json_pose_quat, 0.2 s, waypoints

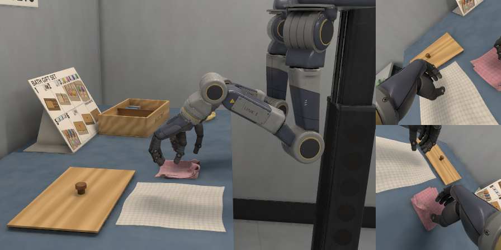R 392 51 68, 1 6 -100, 85 52 4, 36, tips 15 21 124, 21 72 125, 4 72 125, -13 73 122, -28 75 109. L 430 249 108, 0 -5 -100, -100 1 0, 24, tips 15 -27 124, 21 -66 125, 4 -67 125, -12 -66 122, -27 -69 109. Base. Camera 301 1261 475, 8 -96 -26, -100 -8 2
{"right": {"position": [0.392, 0.051, 0.068], "rotation": [0.008, -0.488, -0.872, -0.027], "gripper": 0.036, "thumb": [0.015, 0.021, 0.124], "index": [0.021, 0.072, 0.125], "middle": [0.004, 0.072, 0.125], "ring": [-0.013, 0.073, 0.122], "little": [-0.028, 0.075, 0.109]}, "left": {"position": [0.430, 0.249, 0.108], "rotation": [0.018, 0.705, -0.709, 0.018], "gripper": 0.024, "thumb": [0.015, -0.027, 0.124], "index": [0.021, -0.066, 0.125], "middle": [0.004, -0.067, 0.125], "ring": [-0.012, -0.066, 0.122], "little": [-0.027, -0.069, 0.109]}, "base": [0.000, 0.000, 0.000]}

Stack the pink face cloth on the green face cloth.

{"right": {"position": [0.396, 0.046, 0.069], "rotation": [0.010, -0.422, -0.906, -0.026]}, "left": {"position": [0.431, 0.248, 0.107], "thumb": [0.015, -0.028, 0.124], "ring": [-0.012, -0.067, 0.122], "little": [-0.028, -0.069, 0.109]}, "base": [0.000, 0.001, 0.000]}
